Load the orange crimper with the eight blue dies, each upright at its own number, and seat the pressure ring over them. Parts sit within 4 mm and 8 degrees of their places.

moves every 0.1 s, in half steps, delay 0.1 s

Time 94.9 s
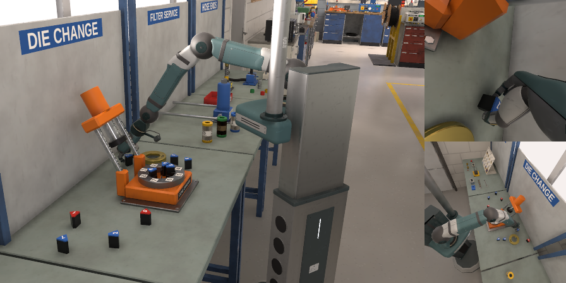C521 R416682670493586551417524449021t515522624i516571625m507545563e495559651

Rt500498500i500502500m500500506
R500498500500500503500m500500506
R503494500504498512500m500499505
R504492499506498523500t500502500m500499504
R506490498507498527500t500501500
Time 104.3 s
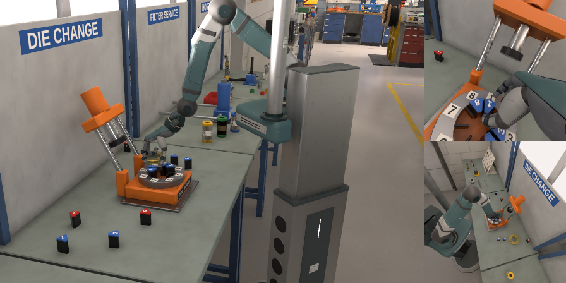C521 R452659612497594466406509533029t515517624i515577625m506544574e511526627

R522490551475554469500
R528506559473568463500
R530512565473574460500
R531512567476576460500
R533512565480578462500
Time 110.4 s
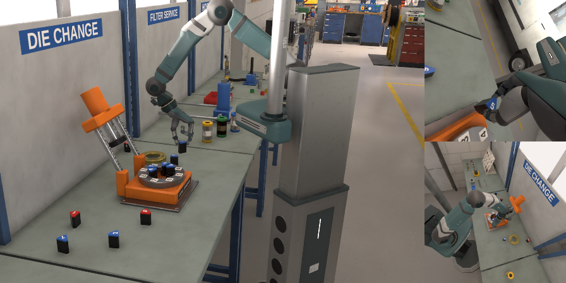C521 R476648636498598478595509530014t515527624i516568625m507545563e509527637

R496490488498494501500
R500496500
hold
hold
hold
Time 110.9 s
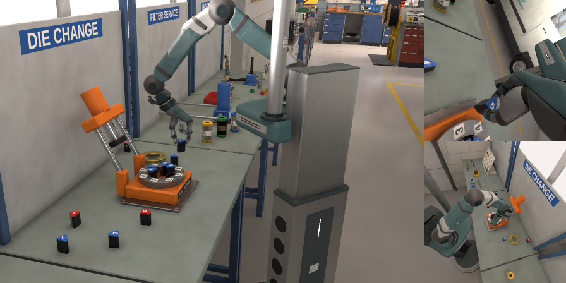C521 R476646633499597477594509533014t515527624i516568625m507545563e510526634

hold
B500500497
B500500488
B500500475
B500500461
R501498504 B500500450
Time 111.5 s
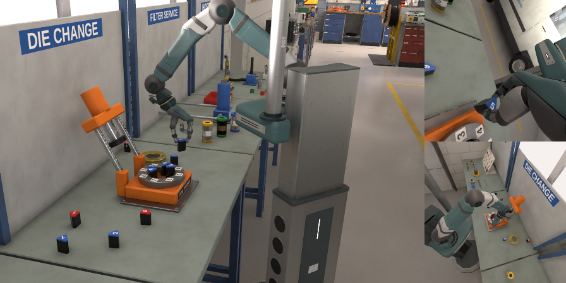C521 R476646637498597477595509530014t515527624i516568625m507545563e511526637

B500500441
B500500433
B500500428
B500500425
B500500425
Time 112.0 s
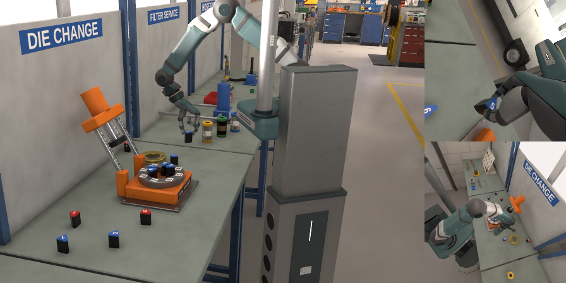C521 R482646662493597478599509507014t515527624i516568625m507545563e516526653

B500500426
B500500430
B500500437
B500500445
B500500455
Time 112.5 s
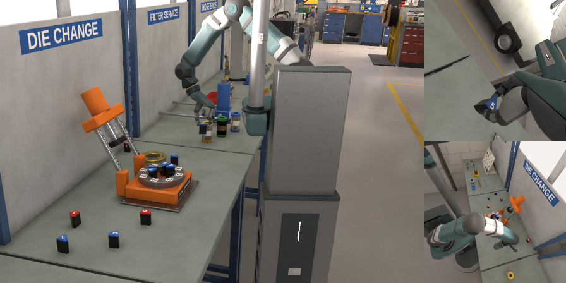C521 R496646688487597481598509480014t515527624i516568625m507545563e526526671

B500500467
B500500481
B499500493
R498498497 B494500499
Rt502516496 B484500501
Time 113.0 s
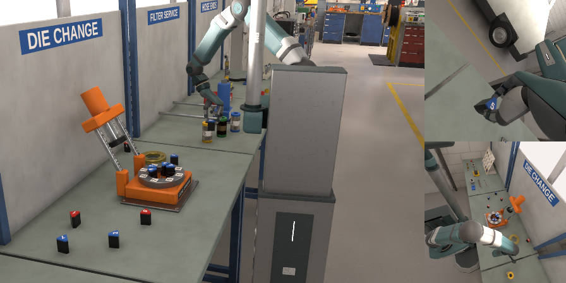C521 R504646697485597482595509470014t515527624i516568625m507545563e532526676

B473500501
B463500501
R501498494 B455500500
B447500500
B441500500
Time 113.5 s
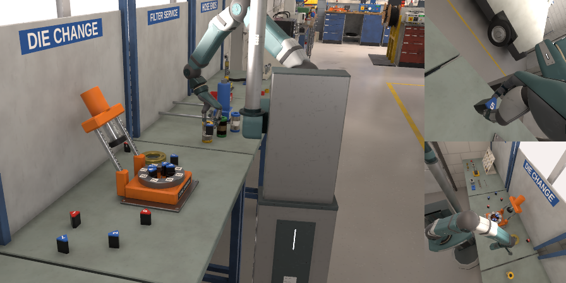C521 R502646684485597482595509470014t516527624i516568625m507545563e530526660

B436500500
B434500500
B433500500
B434500500
B437500500
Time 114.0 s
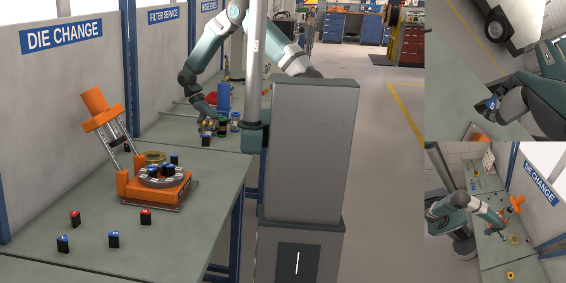C521 R499646646485597482595509470014t516527624i516568625m507545563e527526626

B441500500
B447500500
B454500500
B463500500
B472500500
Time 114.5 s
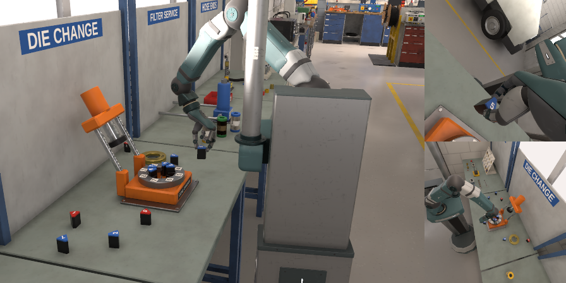C521 R496646615485597483595509470014t516527624i516568625m507545563e524526595

B483500500
B493500500
hold
hold
hold
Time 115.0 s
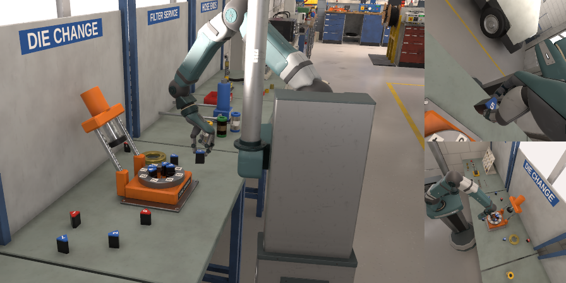C521 R495646607485597483595509470014t516527624i516568625m507545563e524526587

hold
hold
hold
R498500501497492507500
R496500501495482514500
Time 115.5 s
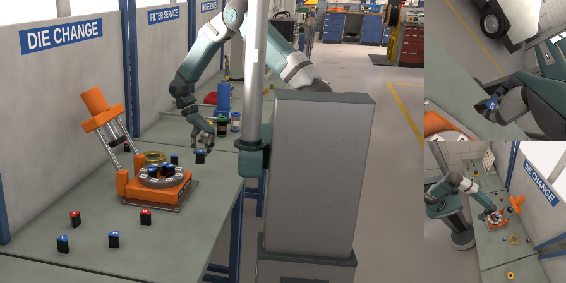C521 R495646607485597482595509470014t516527624i516568625m507545563e524526587

R491500501493468525500
R488502504490454534500
R484504505492442540500
R481506504493432542500
R478504504495428541500
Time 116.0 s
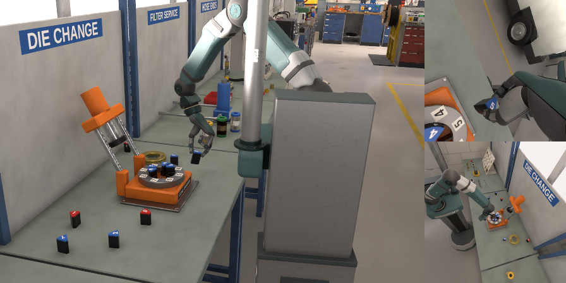C521 R492647607470590468595532503014t516527624i516568625m507545563e527522586

R475504503501426539500
R474504504504424536500
R475504503507422534500
R474502502511420532500
R471500501516418528500
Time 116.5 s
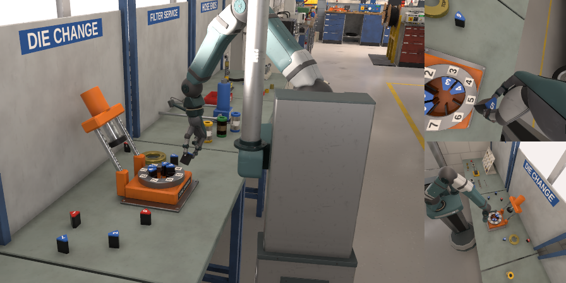C521 R485648608472579446554560559014t516527624i516568625m507545563e530519584

R472500498518418524500
R472500498521416522500
R470502497525416521500
R471500494528416519500
R471498494533416515500
